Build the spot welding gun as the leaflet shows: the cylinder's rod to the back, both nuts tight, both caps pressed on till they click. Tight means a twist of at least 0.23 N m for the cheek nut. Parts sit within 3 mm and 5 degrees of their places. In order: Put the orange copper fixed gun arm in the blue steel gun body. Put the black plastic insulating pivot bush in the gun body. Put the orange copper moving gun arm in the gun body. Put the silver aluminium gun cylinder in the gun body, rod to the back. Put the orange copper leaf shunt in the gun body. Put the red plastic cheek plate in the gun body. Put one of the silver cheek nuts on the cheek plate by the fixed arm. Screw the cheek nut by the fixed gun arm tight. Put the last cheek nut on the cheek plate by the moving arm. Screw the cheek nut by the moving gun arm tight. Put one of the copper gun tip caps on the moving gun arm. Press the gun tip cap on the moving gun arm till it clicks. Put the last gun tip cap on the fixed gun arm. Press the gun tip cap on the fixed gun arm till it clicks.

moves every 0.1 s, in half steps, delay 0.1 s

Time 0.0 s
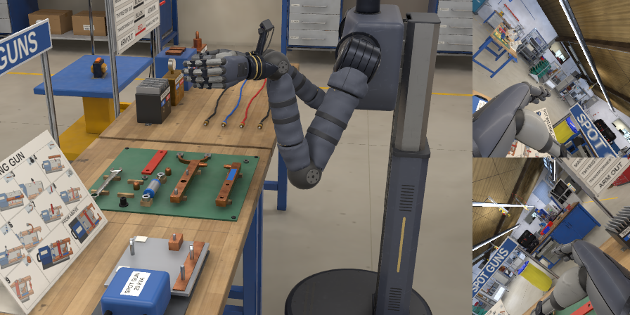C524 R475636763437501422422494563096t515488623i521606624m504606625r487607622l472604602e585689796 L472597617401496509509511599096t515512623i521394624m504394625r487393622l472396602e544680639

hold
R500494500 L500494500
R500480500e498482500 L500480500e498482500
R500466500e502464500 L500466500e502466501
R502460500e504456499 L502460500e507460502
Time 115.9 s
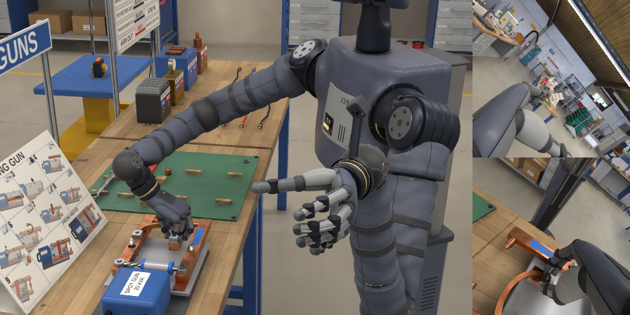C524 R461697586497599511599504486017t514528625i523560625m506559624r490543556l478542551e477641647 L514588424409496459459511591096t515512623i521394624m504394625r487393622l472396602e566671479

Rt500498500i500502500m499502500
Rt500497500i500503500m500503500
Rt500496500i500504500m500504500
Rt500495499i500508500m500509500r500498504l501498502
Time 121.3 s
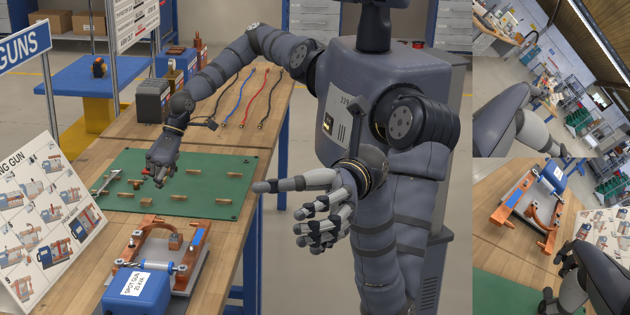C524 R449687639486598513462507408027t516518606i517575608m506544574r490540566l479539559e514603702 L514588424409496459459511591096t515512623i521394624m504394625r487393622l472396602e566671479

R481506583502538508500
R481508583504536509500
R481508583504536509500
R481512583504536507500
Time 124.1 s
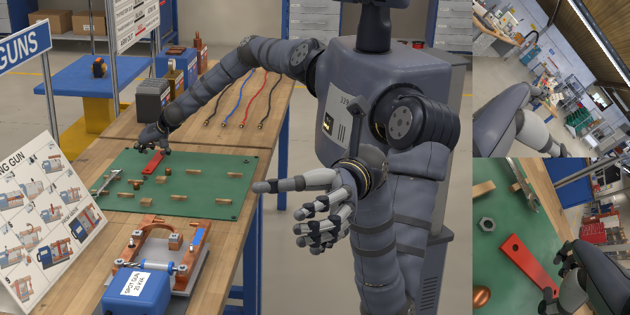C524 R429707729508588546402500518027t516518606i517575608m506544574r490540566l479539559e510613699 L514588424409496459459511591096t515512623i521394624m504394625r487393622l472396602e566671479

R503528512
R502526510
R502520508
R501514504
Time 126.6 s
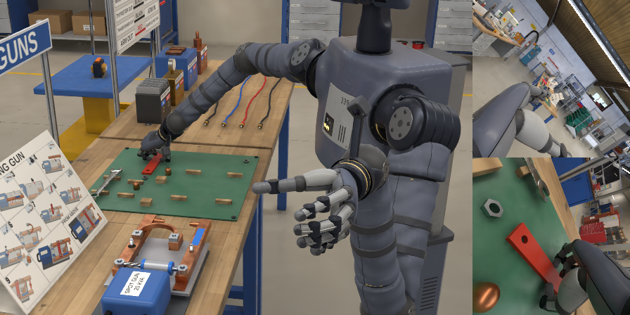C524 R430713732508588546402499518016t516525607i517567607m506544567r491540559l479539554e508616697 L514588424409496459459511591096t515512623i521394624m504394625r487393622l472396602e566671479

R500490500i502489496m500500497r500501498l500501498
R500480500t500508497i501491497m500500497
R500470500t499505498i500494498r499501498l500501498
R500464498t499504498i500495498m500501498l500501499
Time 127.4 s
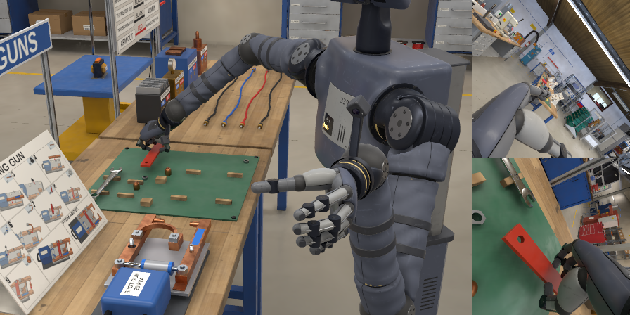C524 R429703731508588546402500518017t517525607i517567608m506545563r490542556l478542551e511610700 L514588424409496459459511591096t515512623i521394624m504394625r487393622l472396602e566671479

R500494500t500509496i502490495
hold
hold
hold
R504496483500496500500
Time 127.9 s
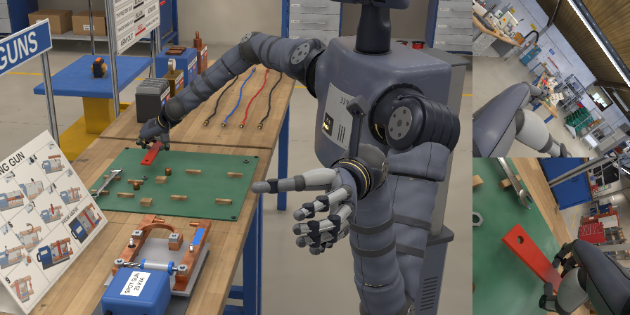C524 R429703732508588546402500518017t517525607i518567608m506545563r490543556l478542550e512609700 L514588424409496459459511591096t515512623i521394624m504394625r487393622l472396602e566671479

R506492464500490500500
R510486438500482500500
R515480416500476500500
R517478401498470499500
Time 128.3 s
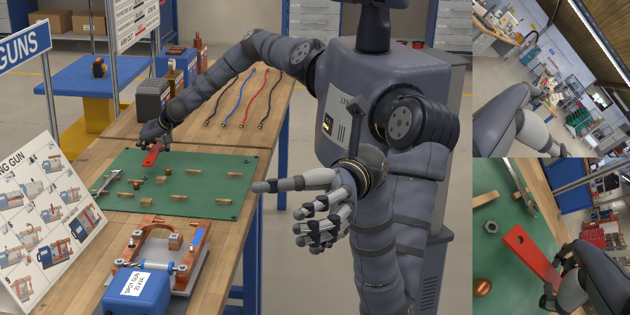C524 R430701724505588547401500511017t517525607i518567608m506545563r490543556l478542550e514606701 L514588425409496459459511591096t515512623i521394624m504394625r487393622l472396602e566671479

R516478395498468499500
R515480391498468500500
R515482391498468500500
R517484393498468499500
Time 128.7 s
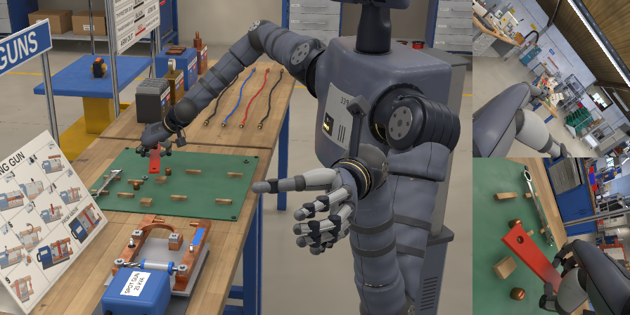C524 R433696699492589546401499485017t517525607i518567608m506545563r490543556l478542550e518600703 L514588424409496459459511591096t515512623i521394624m504394625r487393622l472396602e566671479

R517486391498468499500
R517486391498468499500
R516488393498468499500
R516492393498468499500
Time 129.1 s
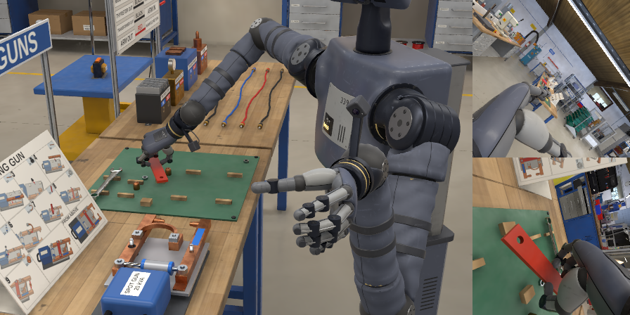C524 R437693675483589542408500462017t517525607i518567608m506545563r490543556l478542550e518601703 L514588424409496459459511591096t515512623i521394624m504394625r487393622l472396602e566671479

R517494391498468499500
R517494391498468499500
R515496391498468499500
R516498393498468499500
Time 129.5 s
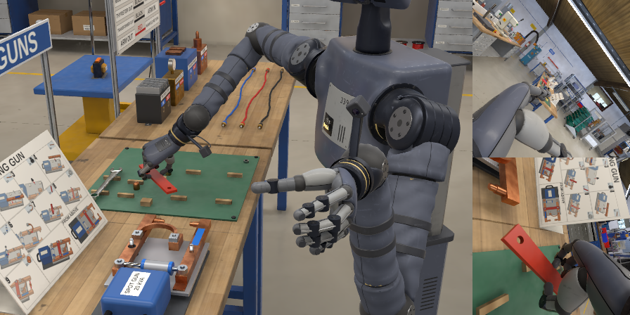C524 R439692654475590536418500443017t517525607i518567608m506545563r490543556l478542550e515604702 L514588424409496459459511591096t515512623i521394624m504394625r487393622l472396602e566671479

R516500393498468499500
R515500391498468499500e463538476
R515498391498468499500e458534471
R517498391500468498500e457538467
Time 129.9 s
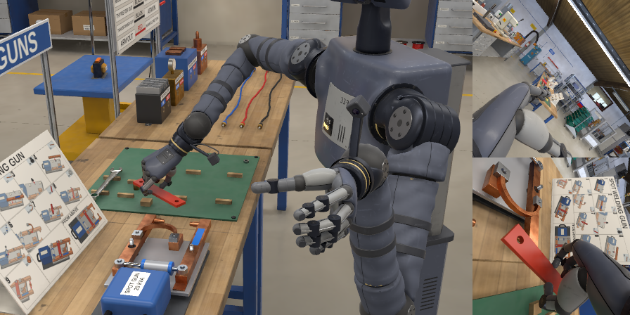C524 R442692630468590528434500425017t517525607i518567608m506545563r490543556l478542550e508612698 L514588424409497459459511591096t515512623i521394624m504394625r487393622l472396602e566671479

R517500393500468498500
R516500393498468499500
R514500394498468499500
R516502393500468498500
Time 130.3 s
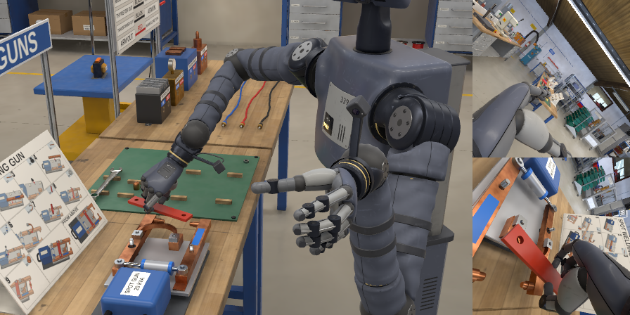C524 R445692607463591519454500411017t517525607i518567608m506545563r490543556l478542550e499621690 L514588424409497459459511591096t515512623i521394624m504394625r487393622l472396602e566671479

R516504393500468498500
R512506406498472499500e455524443
R510506423498476500500
R507506451500484500500
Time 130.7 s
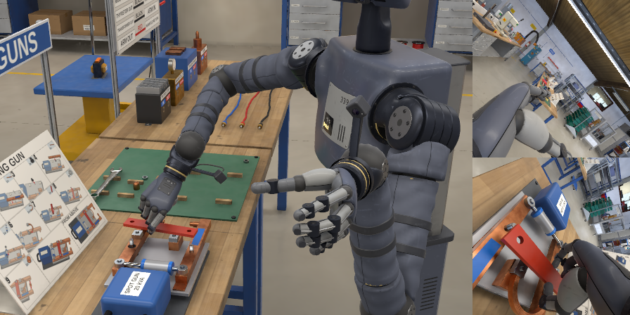C524 R448693584461592510475500403017t517525607i518567608m506545563r490543556l478542550e489628678 L514588424409497459459511591096t515512623i521394624m504394625r487393622l472396602e566671479

R506506474500492500500
R502504491
hold
hold
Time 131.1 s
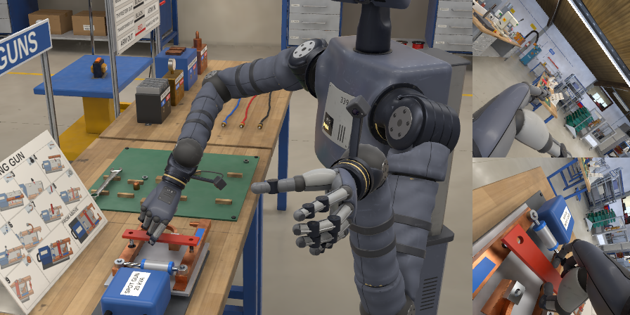C524 R449694576460591507483501401017t517525607i518567608m506545563r490543556l478542550e485630673 L514588424409497459459511591096t515512623i521394624m504394625r487393622l472396602e566671479

hold
R500500500500500498500
R500502500
R500506502500500498500
R502508501501498498500
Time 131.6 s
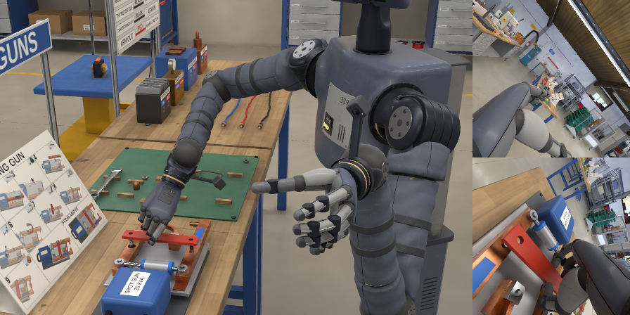C524 R448695576461592507483500401017t517525607i518567608m506545563r490543556l478542550e485630673 L514588424409496459459511591096t515512623i521394624m504394625r487393622l472396602e566671479

R500508502
R500508500500500498500
R500510500
R502510500
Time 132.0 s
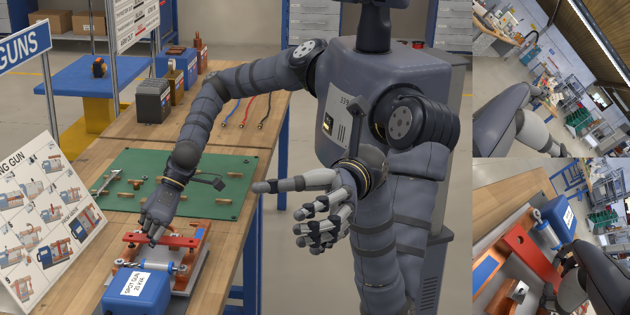C524 R449697577462592507484501401017t517525607i518567608m506545563r490543556l478542550e485631673 L514588424409497459459511591096t515512623i521394624m504394625r487393622l472396602e566671479

R502508500
R500506500
R500504500
hold
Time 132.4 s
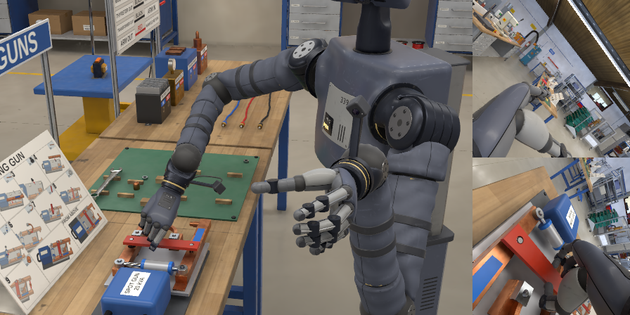C524 R449699577462592507484501401017t517525607i518567608m506545563r490543556l478542550e486632672 L514588424409497459459511591096t515512623i521394624m504394625r487393622l472396602e566671479

R500502502
hold
hold
R500498500
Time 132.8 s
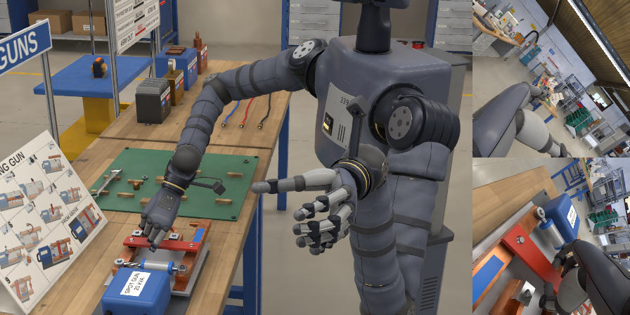C524 R449699577462592507484501401017t517525607i518567608m506545563r490543556l478542550e486632672 L514588424409496459459511591096t515512623i521394624m504394625r487393622l472396602e566671479

hold
Rt499509496
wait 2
R500500500
R500502500
R500504500
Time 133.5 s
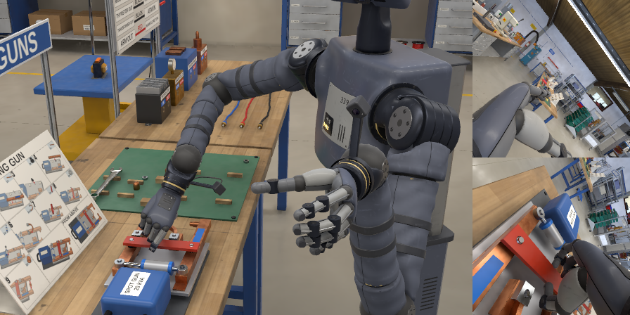C524 R449699577462592507484501401017t517525607i518567608m506545563r490543556l478542550e486632672 L514588424409496459459511591096t515512623i521394624m504394625r487393622l472396602e566671479

R500508500
R500510500
R500508500
R500504500
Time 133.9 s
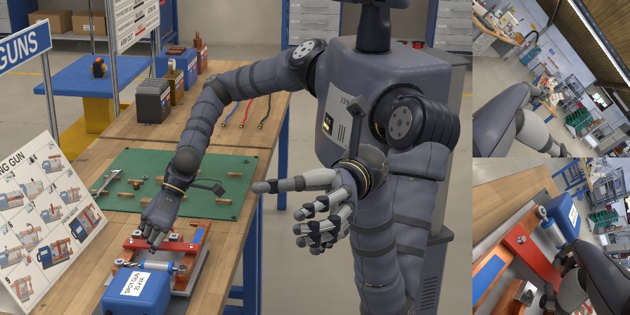C524 R449701577462592507484501401017t517525607i518567608m506545563r490543556l478542550e486633672 L514588424409497459459511591096t515512623i521394624m504394625r487393622l472396602e566671479

hold
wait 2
R502500500500500502500
R502498500501500504500
R502498500501500504500
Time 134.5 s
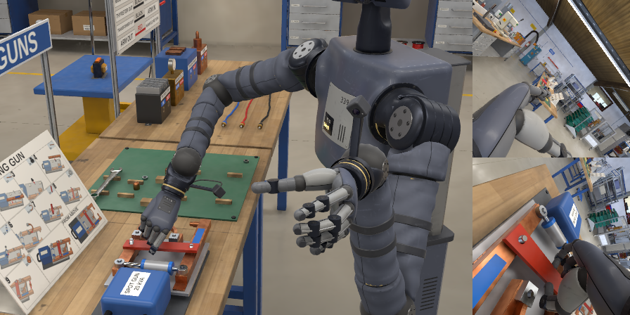C524 R449701577462592507483501401017t516525607i518567608m506545563r490543556l478542550e486633672 L514588424409496459459511591096t515512623i521394624m504394625r487393622l472396602e566671479

R500500500
R500504500499500502500
R500506500
R500506500
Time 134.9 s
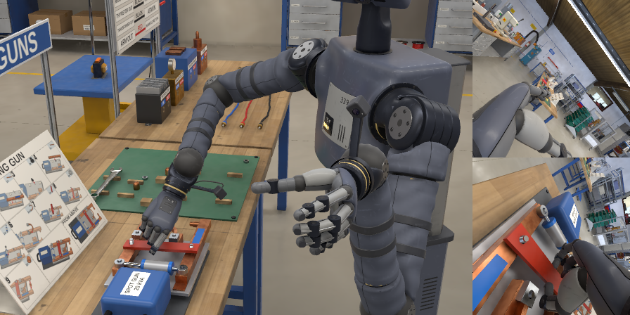C524 R449701577459591507483500401017t516525607i518567608m506545563r490543556l478542550e487634672 L514588424409496459459511591096t515512623i521394624m504394625r487393622l472396602e566671479

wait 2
R500504500t500505498i501494498
Rt501500500i500499500
Rt500498500i500501500
Rt500497500i500503500
Rt499496500i499504500
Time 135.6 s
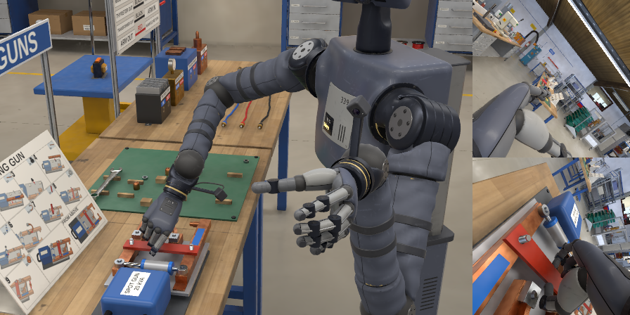C524 R449702577459591507483500401019t516523607i517569608m506545563r490543556l478542550e487634672 L514588424409496459459511591096t515512623i521394624m504394625r487393622l472396602e566671479

Rt499494501i499507500m500499503r500499502l500499501
Rt500497500i499505500m500499506r500497503l501498505
Rr500498506l500499504
Rm500500506r500499504l501498504
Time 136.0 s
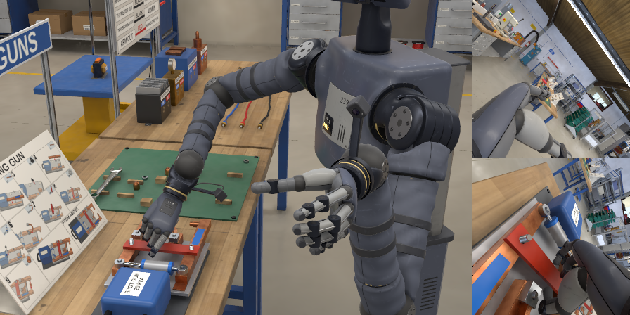C524 R449702577459591507483500401026t516518607i516575608m506544567r490541558l478540553e487634672 L514588424409496459459511591096t515512623i521394624m504394625r487393622l472396602e566671479

Rm500500506l500499504
R502496500r500500502l501499504
R504492499m500500503r500500502
R504484499r500500502
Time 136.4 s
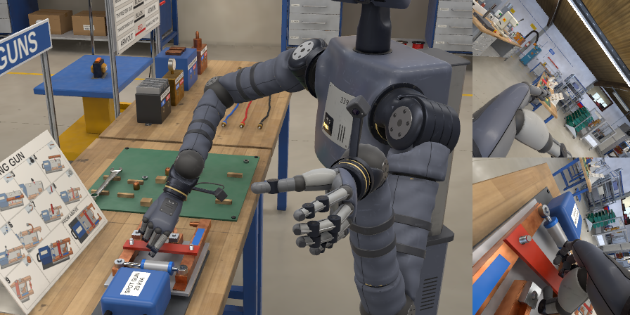C524 R449701576459591507483500401026t516519607i516575608m506544574r490540563l479539558e487634672 L514588424409496459459511591096t515512623i521394624m504394625r487393622l472396602e566671479

R506474501r500500502l500500501
R508466500r500500502
R510462498r500500502
R506464499
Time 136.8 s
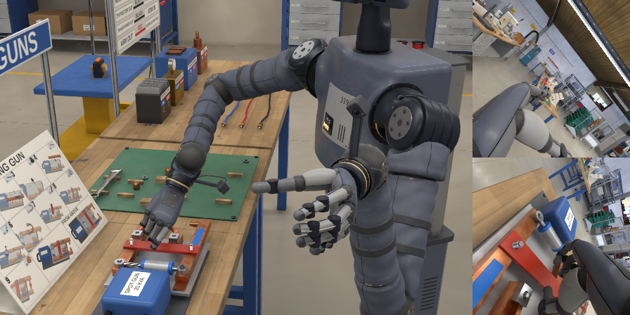C524 R450696576459591507483500401026t516519607i516575608m506544574r490540565l479539559e486632673 L514588424409496459459511591096t515512623i521394624m504394625r487393622l472396602e566671479

R502472500
R502482500
R500492500
hold
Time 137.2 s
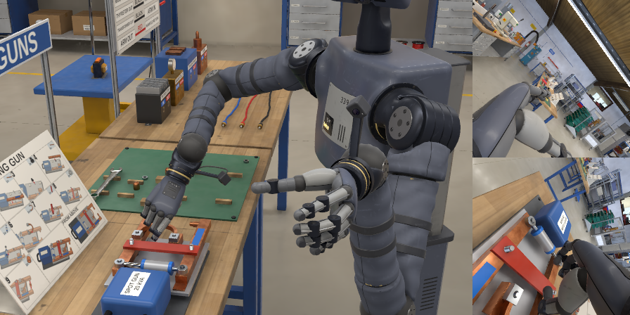C524 R451690576459591507483500401026t516519607i516575608m506544574r490540566l479539559e486630674 L514588424409496459459511591096t515512623i521394624m504394625r487393622l472396602e566671479

hold
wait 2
Re515526501
Re527548500
Re531554499
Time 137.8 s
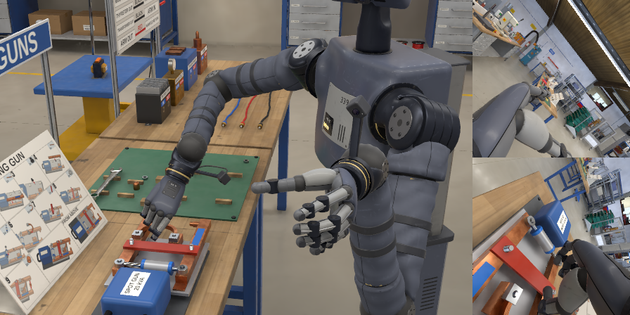C524 R451690576459591507483500401026t516519607i516575608m506544574r490540566l479539559e487632674 L514588424409497459459511591096t515512623i521394624m504394625r487393622l472396602e566671479

Re532554494
Re533554492
Re536556487
Re537558485
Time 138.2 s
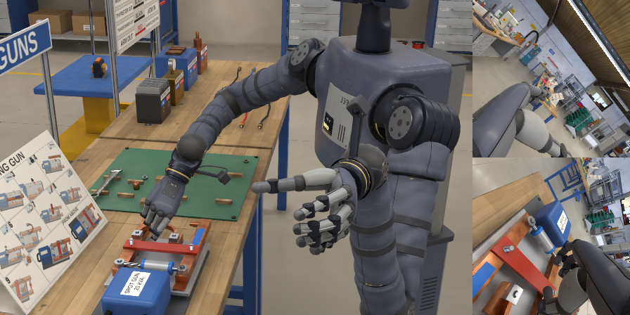C524 R451690576460591507483500401026t516519607i516575608m506544574r490540566l479539559e496646673 L514588424409497459459511591096t515512623i521394624m504394625r487393622l472396602e566671479

Re540560480
Re543560473
Re547560466
Re548560460
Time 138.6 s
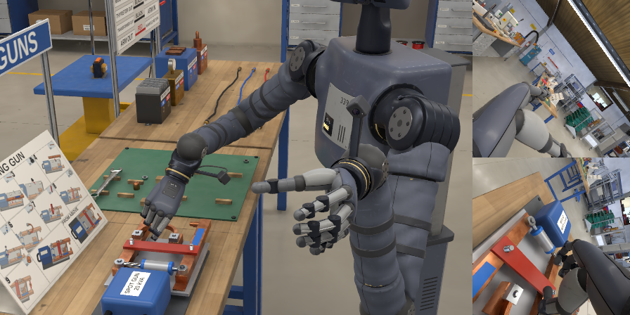C524 R451690576460591507483500401026t516519607i516575608m506544574r490540566l479539559e505659668 L514588424409497459459511591096t515512623i521394624m504394625r487393622l472396602e566671479

Re550560453
Re551558447
Re553554438
Re553550432
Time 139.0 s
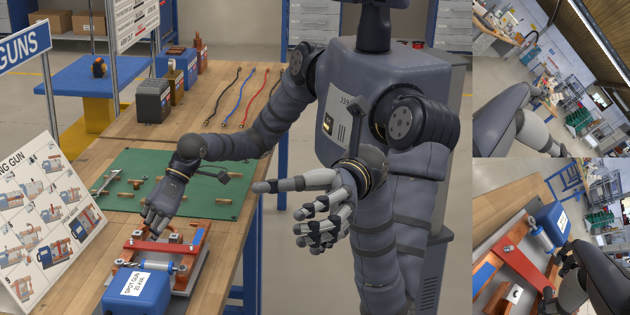C524 R451690576460591507483500401026t516519607i516575608m506544574r490540566l479539559e517672656 L514588424409496459459511591096t515512623i521394624m504394625r487393622l472396602e566671479

Re551544428
Re533528449
hold
hold
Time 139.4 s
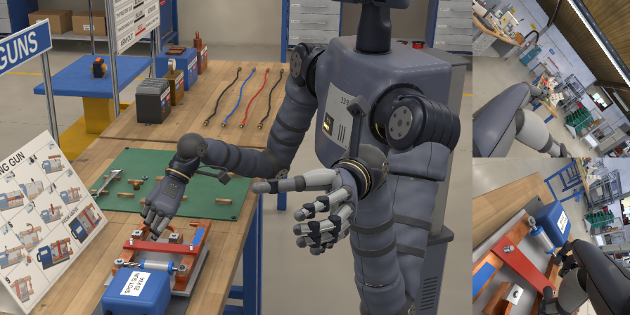C524 R451690576460591507483500401026t516519607i516575608m506544574r490540566l479539559e524678646 L514588424409496459459510591096t515512623i521394624m504394625r487393622l472396602e566671479

R500500502i500499500
R506498515499504496500t501505500i501495500
R510498533498508492500
R518498559496514484500i500495500
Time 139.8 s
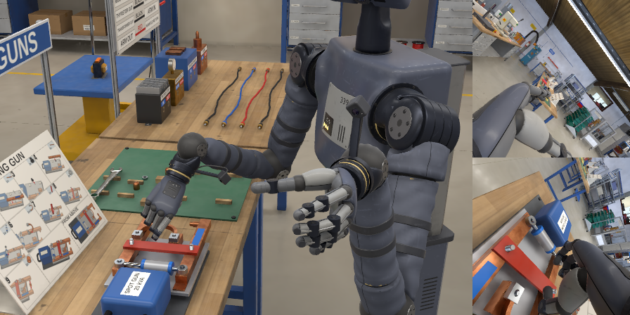C524 R451690577460592507482500402024t516520607i517574608m506544574r490540566l479539559e524678647 L514588424409497459459511591096t515512623i521394624m504394625r487393622l472396602e566671479

R524500583494520477500i500497500
R529498596492524475500e542492547
R531500602492526475500t499498500e549490548
R532500606492526475500t500501499i501497499m500500499r500500499e552486547
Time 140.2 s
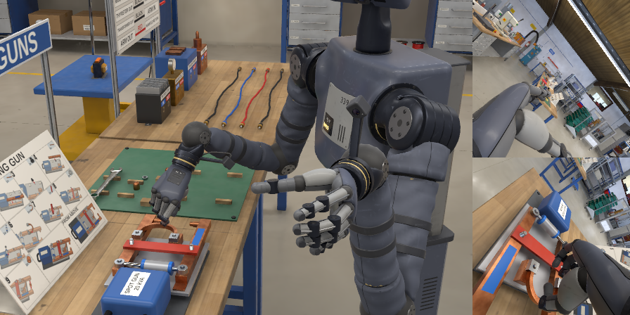C524 R457690594475597507469499405018t517524607i517569608m506544574r490540566l479539559e531677656 L514588424409496459459511591096t515512623i521394624m504394625r487393622l472396602e566671479

R532500606490524476500t500502500i500500499m500500501r500500501e554484545
R533500605491524478500t500502499i500498499m500500499r499500500e557484540
R534500607491526480500t500501500i499501501m500500501r500500501e558484535
R534502607491526481500i500501501e560482529
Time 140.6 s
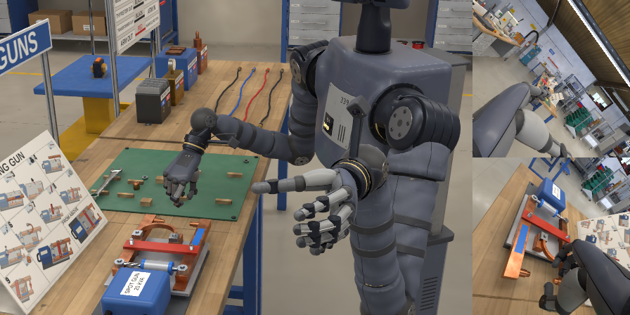C524 R465690616493600502452499412016t517525606i517567607m506543574r490540566l479539559e544673665 L514588424409496459459511591096t515512623i521394624m504394625r487393622l472396602e566671479

R534504607490526484500e559480523
R533506605490526486500e559482515
R534508607493526487500e554484510
R534508607494526491500e551484508
